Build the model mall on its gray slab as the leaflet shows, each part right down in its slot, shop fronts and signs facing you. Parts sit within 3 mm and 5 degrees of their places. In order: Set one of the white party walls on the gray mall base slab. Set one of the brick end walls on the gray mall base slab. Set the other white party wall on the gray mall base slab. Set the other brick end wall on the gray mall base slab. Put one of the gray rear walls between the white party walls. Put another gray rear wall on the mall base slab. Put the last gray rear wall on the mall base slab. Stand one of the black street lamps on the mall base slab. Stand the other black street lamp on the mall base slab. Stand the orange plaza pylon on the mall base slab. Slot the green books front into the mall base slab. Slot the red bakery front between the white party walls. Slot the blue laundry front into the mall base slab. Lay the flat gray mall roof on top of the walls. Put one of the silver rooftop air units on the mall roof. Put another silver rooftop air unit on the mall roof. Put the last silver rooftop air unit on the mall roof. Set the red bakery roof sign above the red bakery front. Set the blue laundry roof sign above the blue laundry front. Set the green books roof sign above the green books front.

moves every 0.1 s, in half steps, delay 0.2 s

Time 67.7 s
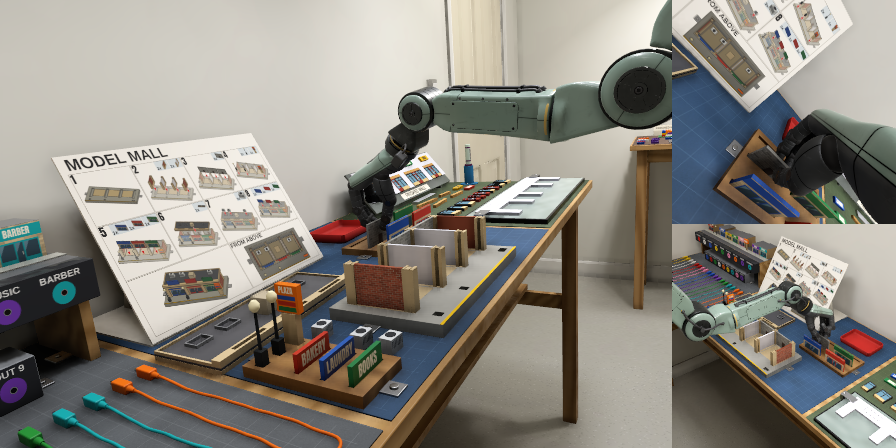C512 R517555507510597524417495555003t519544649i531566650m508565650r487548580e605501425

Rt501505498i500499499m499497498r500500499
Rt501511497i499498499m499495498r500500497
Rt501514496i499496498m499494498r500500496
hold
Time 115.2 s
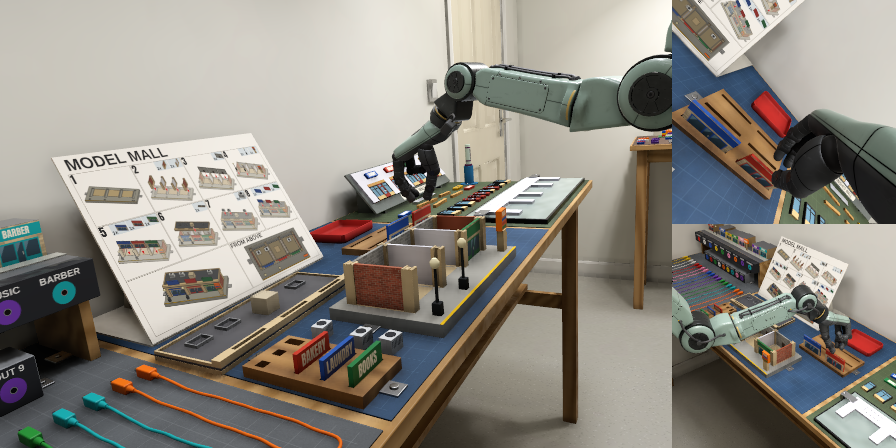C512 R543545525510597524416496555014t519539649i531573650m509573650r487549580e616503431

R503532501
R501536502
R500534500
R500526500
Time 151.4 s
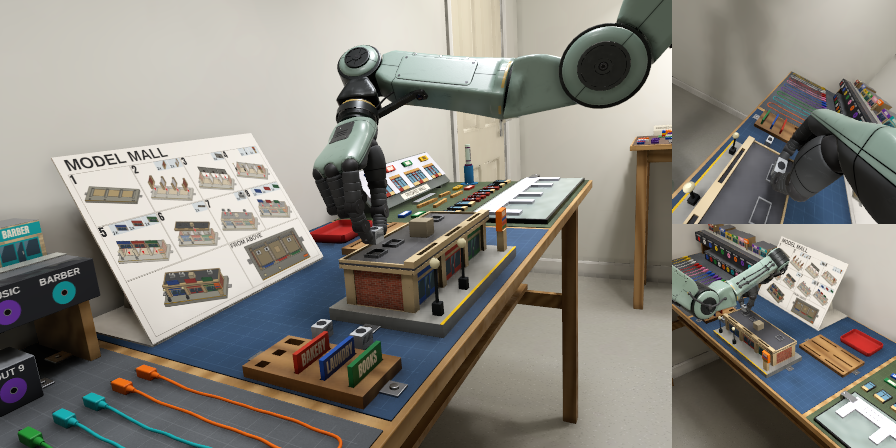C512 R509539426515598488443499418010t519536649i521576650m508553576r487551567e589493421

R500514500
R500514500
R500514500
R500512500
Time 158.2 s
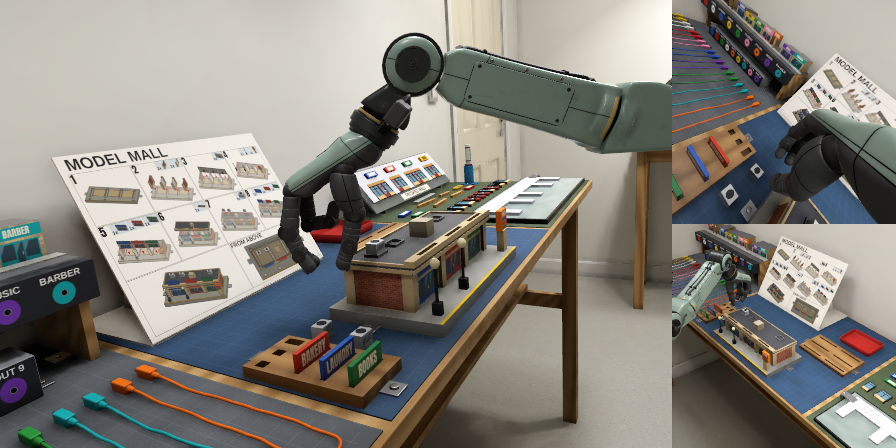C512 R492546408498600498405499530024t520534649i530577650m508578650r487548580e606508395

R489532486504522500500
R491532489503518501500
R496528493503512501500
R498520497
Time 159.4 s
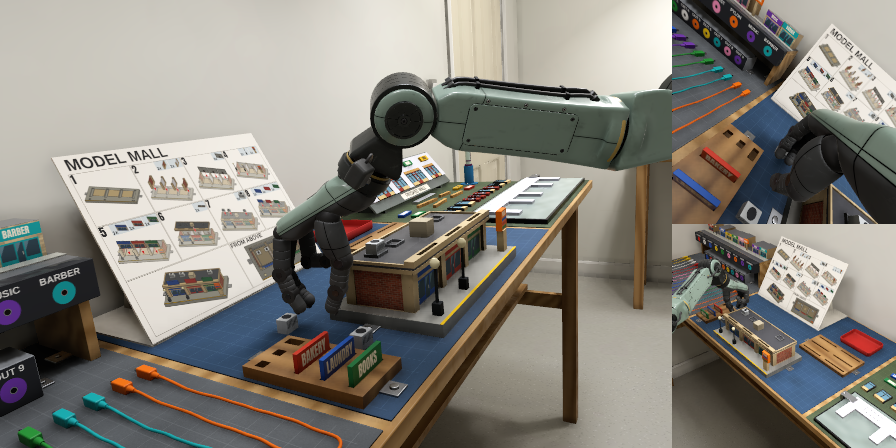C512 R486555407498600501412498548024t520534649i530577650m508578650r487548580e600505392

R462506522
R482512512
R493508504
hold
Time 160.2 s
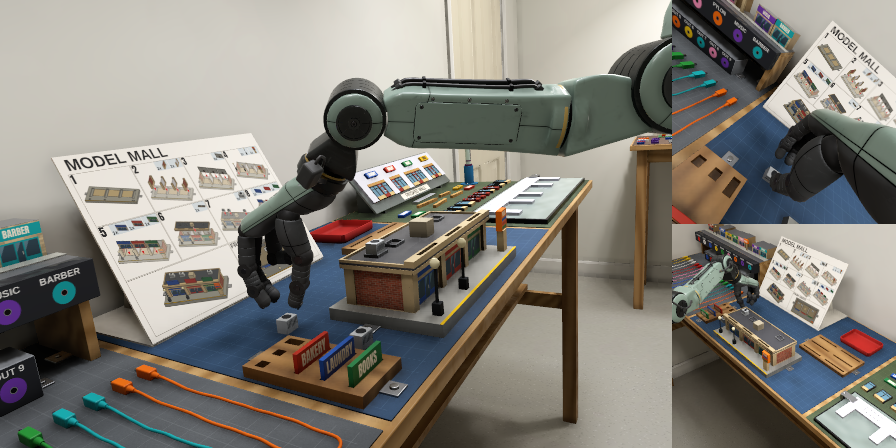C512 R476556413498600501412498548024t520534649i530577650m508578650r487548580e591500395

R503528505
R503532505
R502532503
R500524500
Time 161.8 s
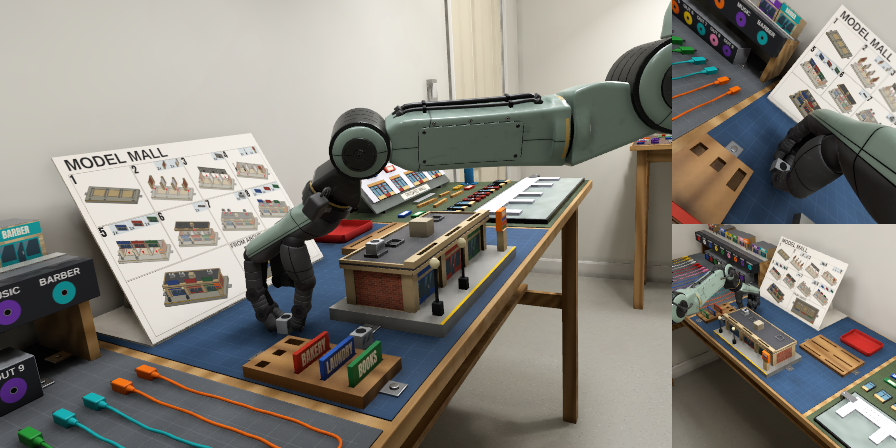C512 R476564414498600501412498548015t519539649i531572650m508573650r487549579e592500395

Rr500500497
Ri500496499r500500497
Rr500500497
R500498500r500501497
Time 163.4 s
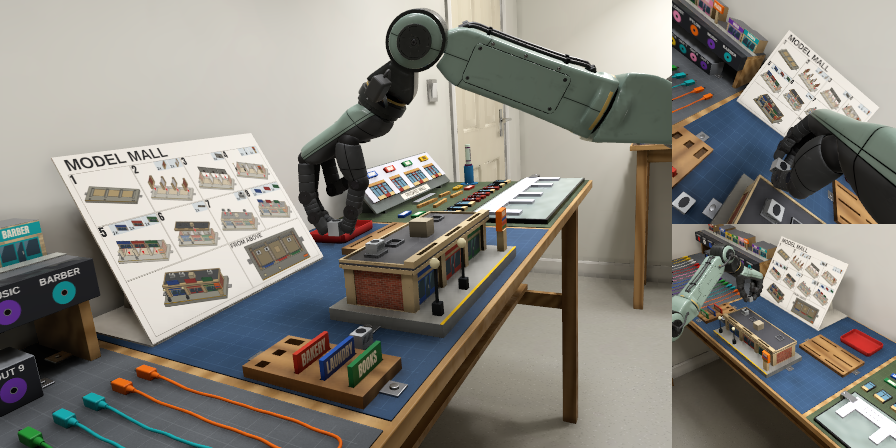C512 R502534428497600501414497552014t520539649i531572650m508572650r487551569e610509398

R565522539499504498500
R546526527499504498500
R523520514
R506512506502500499500
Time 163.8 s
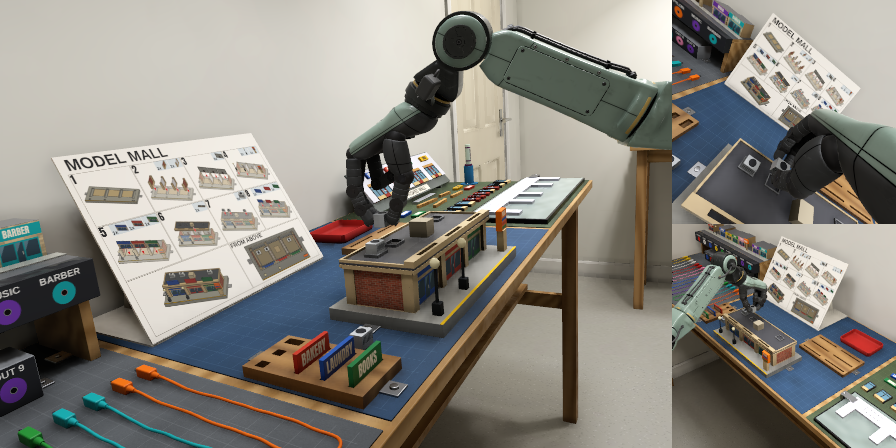C512 R516537437498600500416498555014t520539649i531572650m508572650r487551569e621513398

R501506502
hold
hold
hold
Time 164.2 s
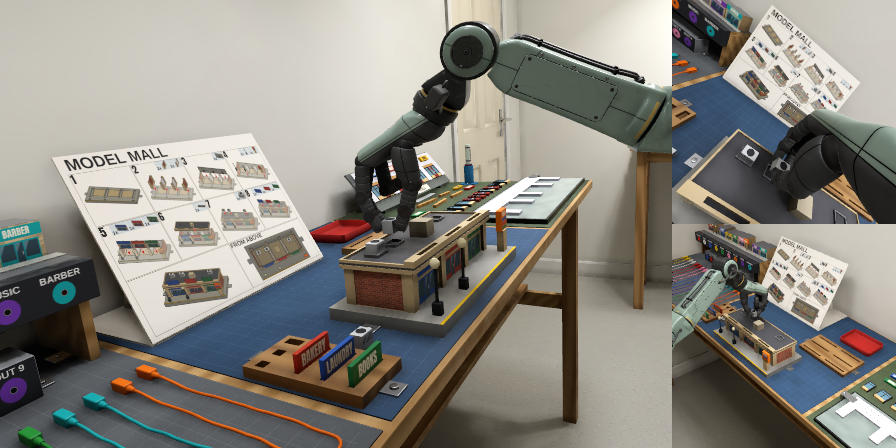C512 R517539438498600501416498555014t520539649i531572650m508572650r487551569e622513398

R501504497503504501500
R501508497506506501500
R501512497
R502516499
R501518502501500502500
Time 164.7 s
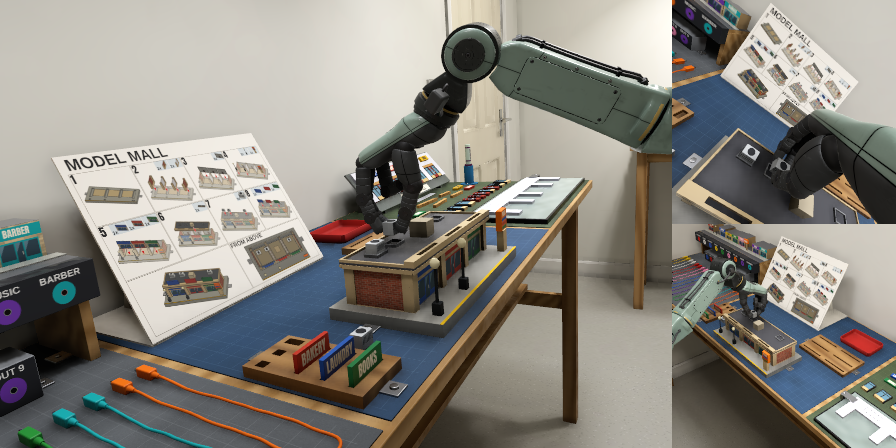C512 R517541437498600504418496557014t520539649i531572650m508572650r487551569e623514397

R501516502
R500510500
Rt502507499m499496498
hold
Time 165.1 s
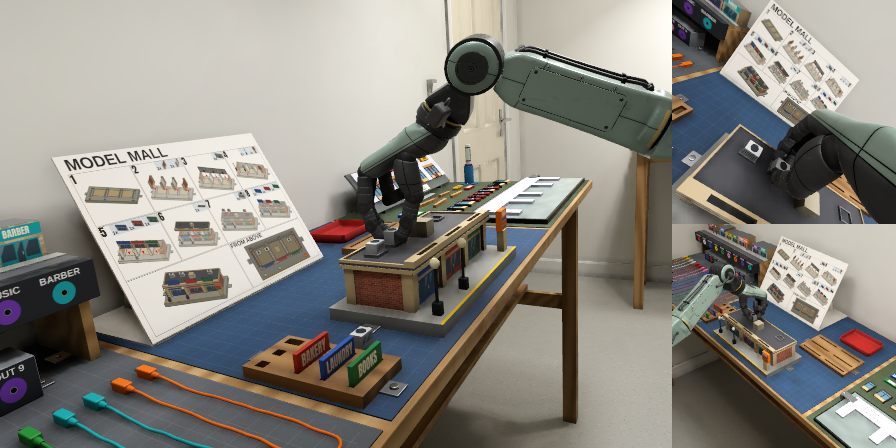C512 R518544437497600504418495557014t520539649i531572650m508572650r487551569e625514397

hold
Rt501504499i499498499m500498499
Rt500500499i500499500m501500500
Ri500501500m500501500
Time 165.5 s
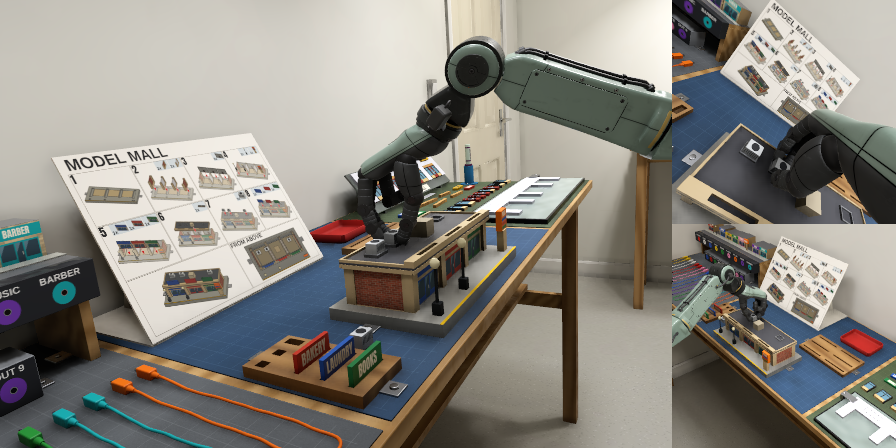C512 R518544437497600504418495557015t520539649i531572650m508572650r487551569e625514397

Rt500499500m500501500
Ri500501500m500502500
Rt500499500i500502500
Rt500496500i500504500m500504500
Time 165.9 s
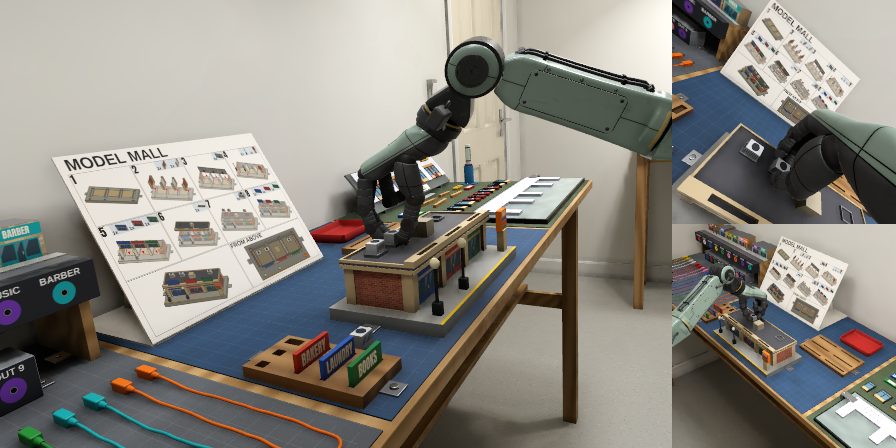C512 R518544437497600504418495557017t520538649i531573650m508574650r487551569e625514397

Rt500495500
Rt500495500
Rt500496500
R499492498
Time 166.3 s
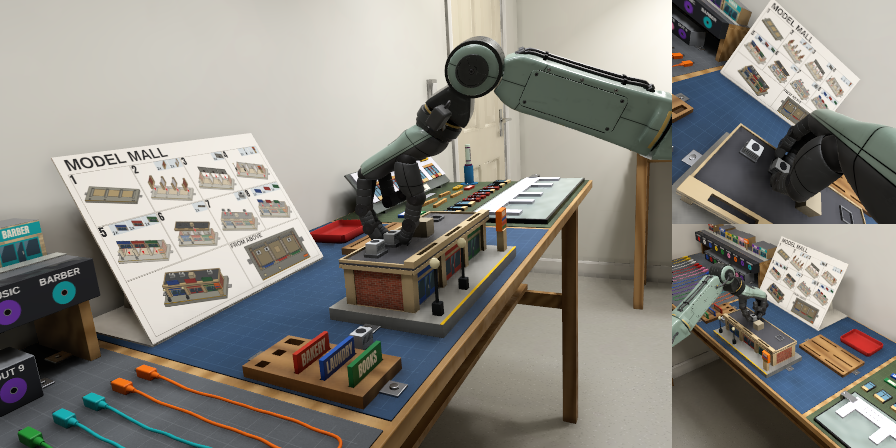C512 R518544437497600504418495557025t520534649i531577650m508578650r487551569e625514397

R497476495
R491464479t500501500r500499504
R483464459499500498500t500503500r500499506
R474472438r500498508
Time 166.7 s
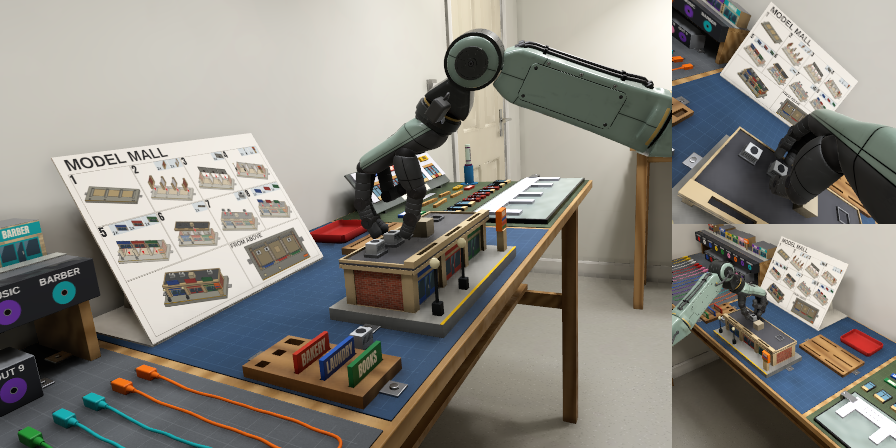C512 R517540435497600504418495557027t520532649i531577650m508578650r487550570e623514397

R467486419r500499506
R464500411497498499500r500499504
R464512411r500500502
R468528418497500499500
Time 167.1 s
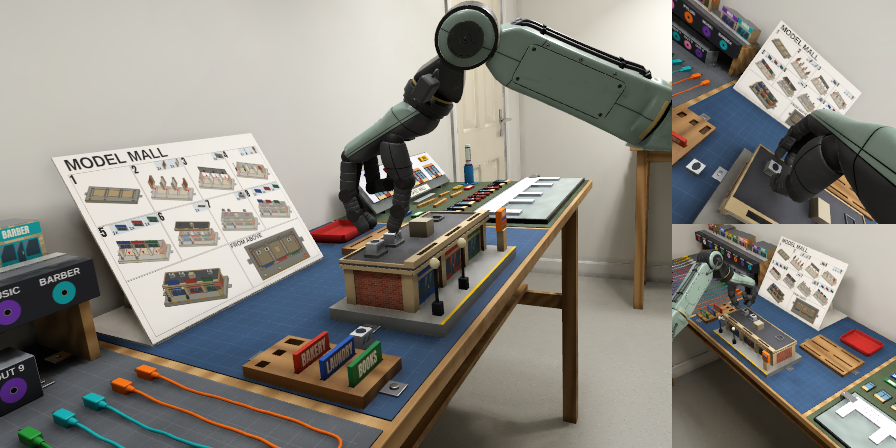C512 R510536419498600503418496557024t520534649i531577650m508578650r487548578e618512394

R471546426r500500501
R473560436
R478566448
R485558462497498499500
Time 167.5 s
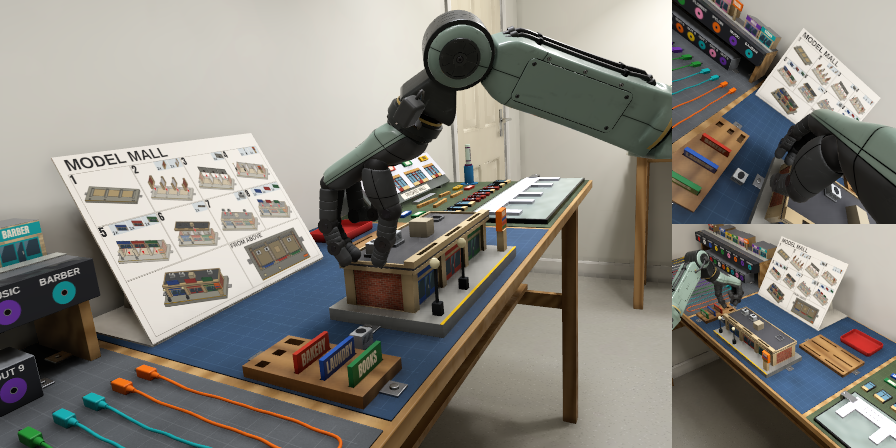C512 R503545403498600502418497557024t520534649i531577650m508578650r487548580e615512389

R493544478
R498528489498500501500
hold
hold
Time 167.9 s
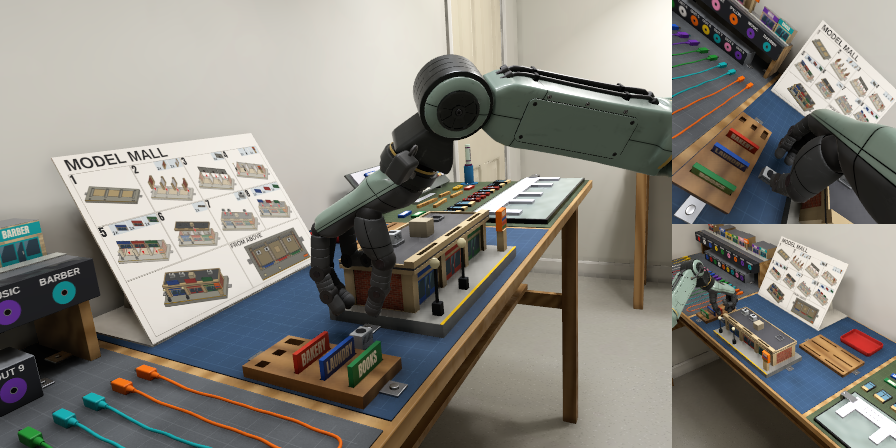C512 R501556396499600501417498556024t520534649i531577650m508578650r487548580e614511388

hold
hold
R500508500
R500518500500498500500
R500528500
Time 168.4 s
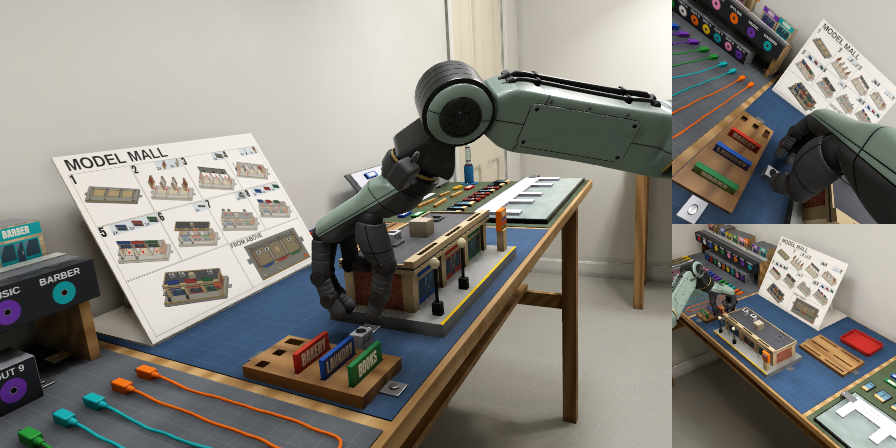C512 R501556396498600501417498556024t520534649i531577650m508578650r487548580e615511388

R501534502
R501530502
R500524500
R500514500
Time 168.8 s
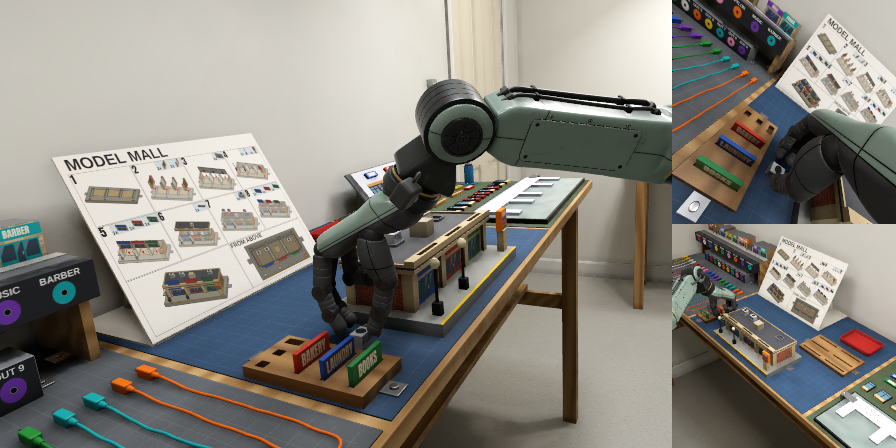C512 R501562397499600501417498556024t520534649i531577650m508578650r487548580e615512388

hold
hold
Rt500501500i500498500m500498500
Rt500504500i500495500m500495500
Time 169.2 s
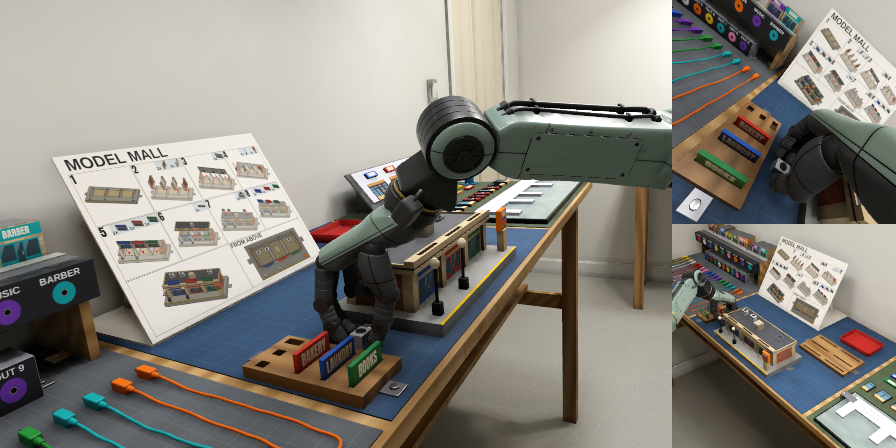C512 R501564396499600501417498556024t520535649i531577650m508578650r487548580e615512388

Ri500495500m500495500
Rt500505500i500494500m500495500
Rt500505500i500494500m500495500
Rt500501500i500497500m500495500
Rt500504499i499498499m500499499
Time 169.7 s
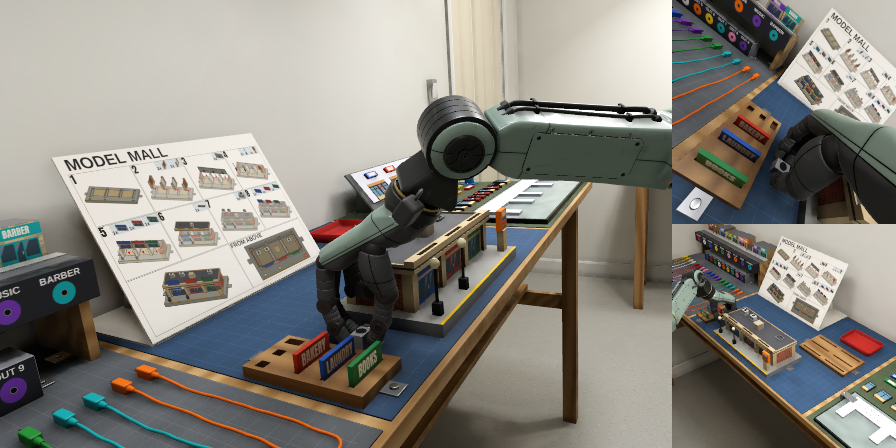C512 R501564396499600501417498556016t520537649i531572650m508572650r487548580e616512388

Rt500508497i499497498m500498498r500500497
R500502500r500500496
Rt500509498i499496499m500497499
Rr500500496
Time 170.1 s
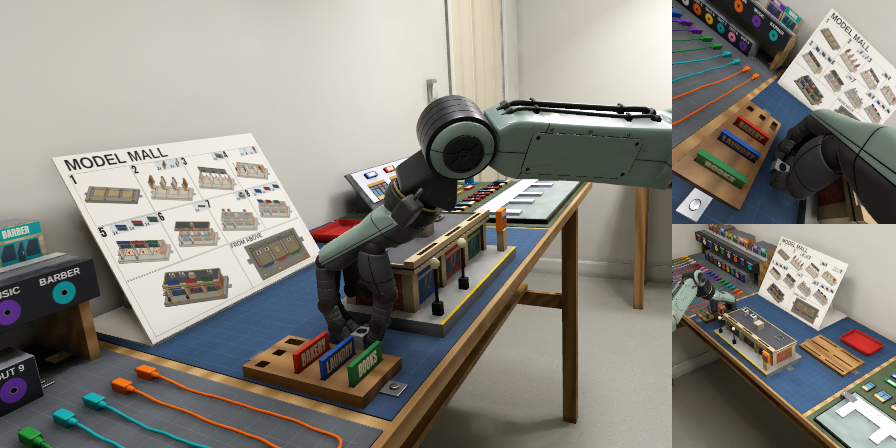C512 R501564396499600501417498556014t520538649i531571650m508571650r487548577e616512388

hold
Rt501508498r500500497
R500498500r500501497
R501480502
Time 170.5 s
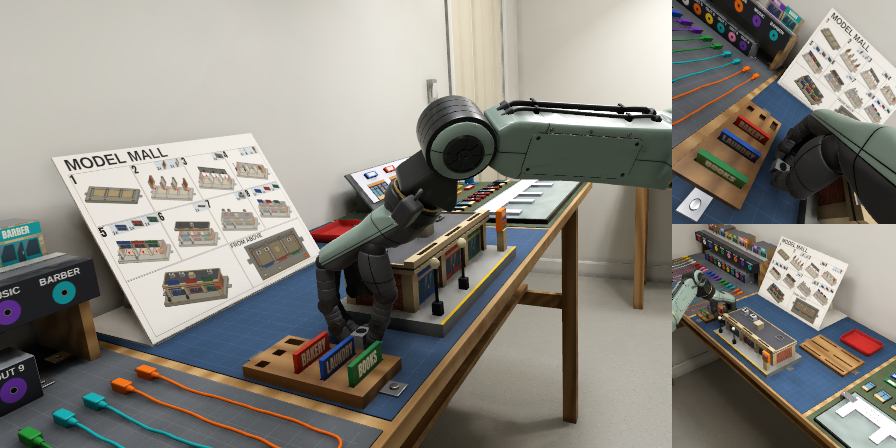C512 R501564396499600501417498556014t520538649i531571650m508571650r487548574e615512388

R500456504
R507432515r500501498
R514418525
R519412537
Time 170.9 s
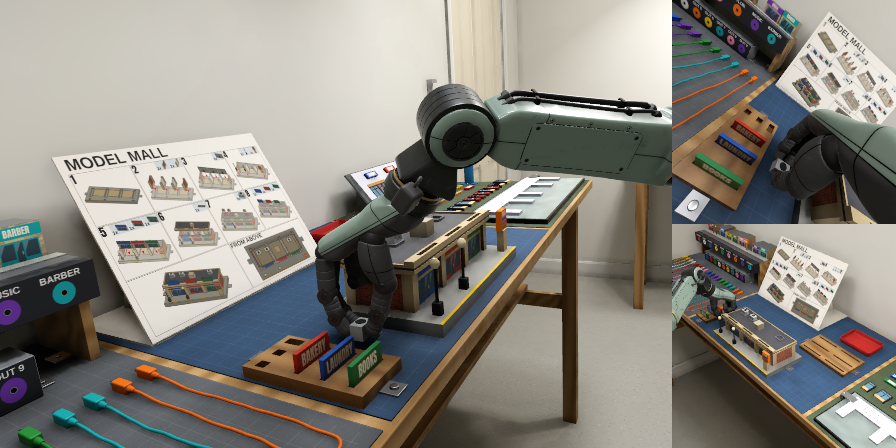C512 R501558397498600501417498556014t520538649i531571650m508571650r487549571e616512388

R525412550500498500500
R532426565
R537442576
R543460584
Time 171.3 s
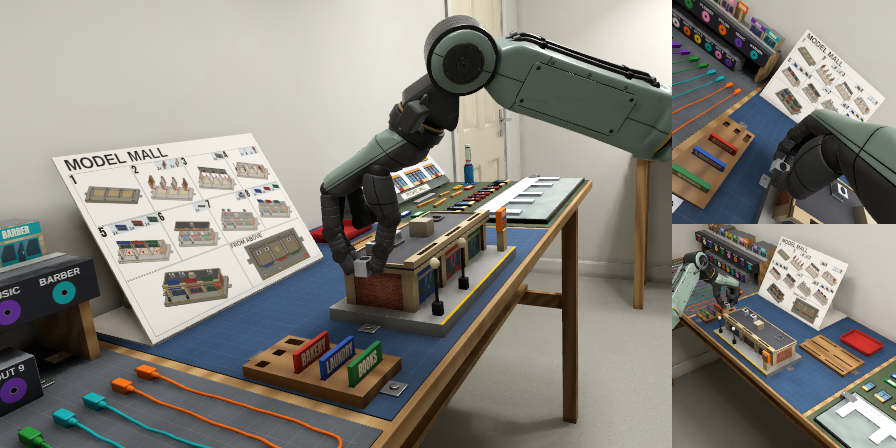C512 R506539407498600501417497555014t520538649i531571650m508571650r487550569e617512391

R547474591
R549486597
R549492597
R549496597
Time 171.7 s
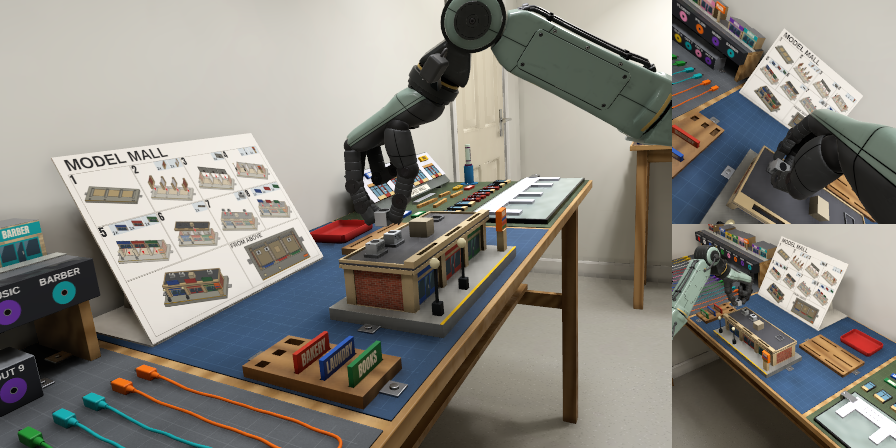C512 R516531426498600501416498555014t520538649i531571650m508571650r487550569e621513396

R549500597
R550506596
R549514594
R547522591
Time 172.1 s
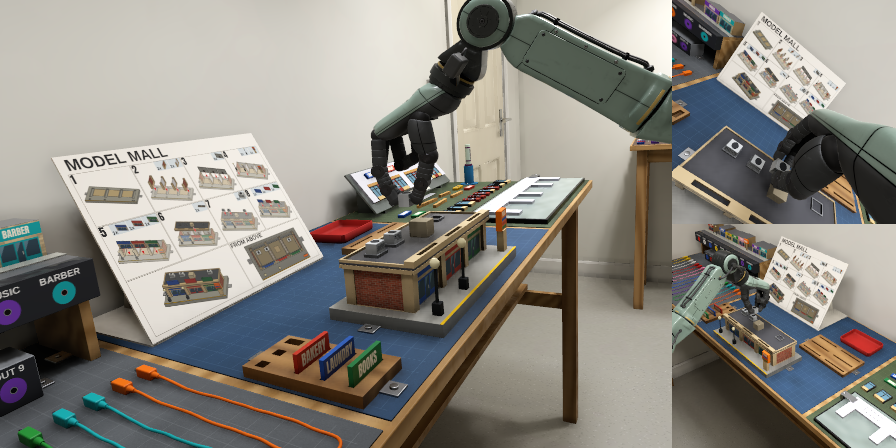C512 R528531450498600501416498555014t520538649i531571650m508571650r487550569e625514401

R545526588
R537528572
R526524552
R514518529
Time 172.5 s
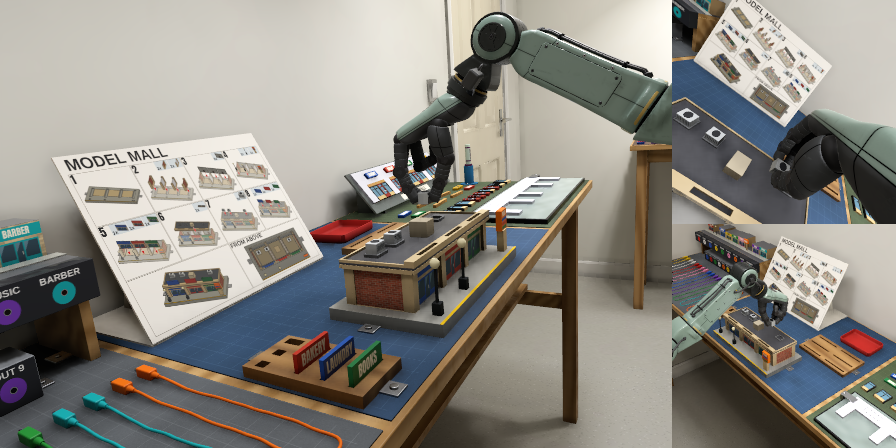C512 R537536467498600501416498555014t520538649i531571650m508571650r487550569e628514405

R505510511
R501504502
hold
hold
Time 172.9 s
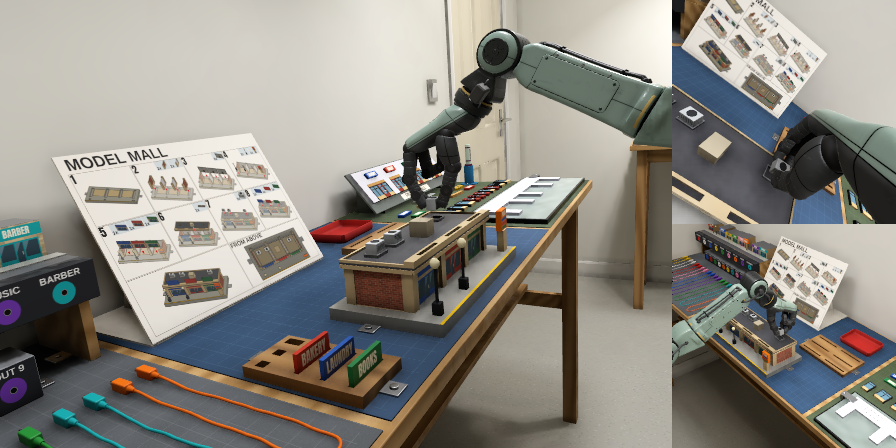C512 R540539473498600501416498555014t520538649i531571650m508571650r487550569e629514406

hold
R502502499501504502500
R503506498502506503500
R502512499502504503500m499496498r500501500
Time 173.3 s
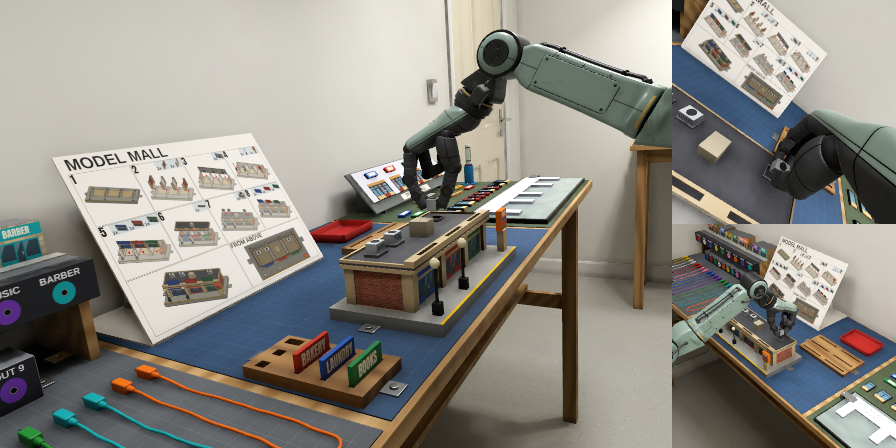C512 R540539473498600501417497556014t520538649i531571650m508571650r487550569e629514405

R500516500
R500518500
R500518500
R500512500
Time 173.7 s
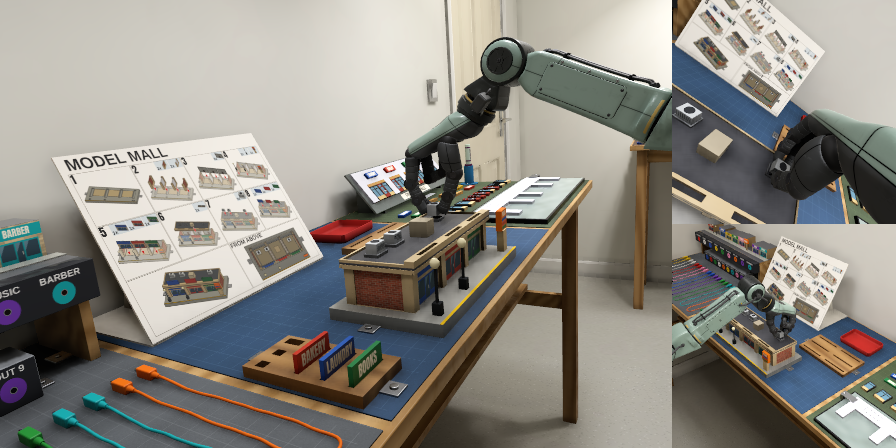C512 R540542472496600502418496557014t520538649i531571650m508571650r487551569e631514404

hold
hold
Rt501506499i500497499m500497499
Rt500502500i500499500m500499500
Rt500499500i500501500m500501500
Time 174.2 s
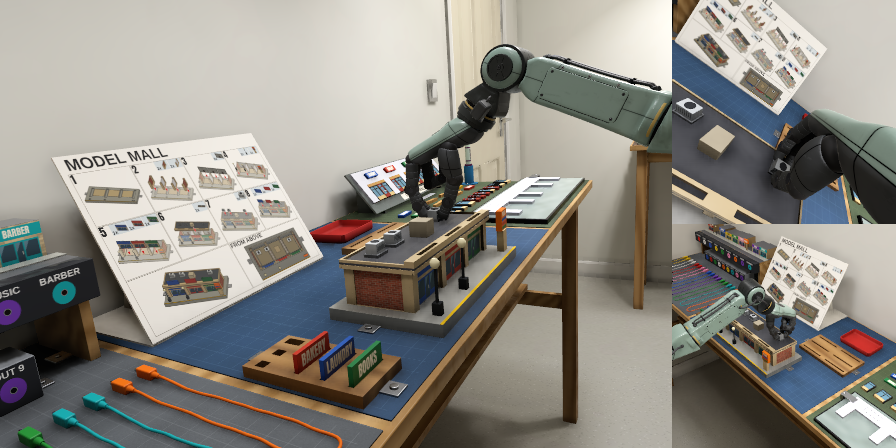C512 R540544472496600502418496557014t520538649i531571650m508571650r487551569e631514403

hold
Rt500499500i500501500m500501500
Rt500499500i500501500m500501500
Rt500497500i500503500m500503500
